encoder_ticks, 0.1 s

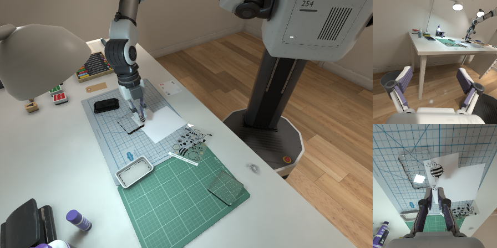R joints 143 58 92 -51 -47 -48, 494 -565 59, 9 10 -99, -71 71 1, 12. L joints 100 36 62 72 -92 44, 636 367 90, 34 -94 -7, -93 -34 14, 96. Torso joints 554. Camera 934 -298 532, -66 -15 -73, -21 98 -1
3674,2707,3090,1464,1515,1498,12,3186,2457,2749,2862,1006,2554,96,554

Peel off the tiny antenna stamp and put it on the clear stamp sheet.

3704,2688,3209,1363,1569,1758,9,3186,2456,2749,2862,1007,2554,96,554
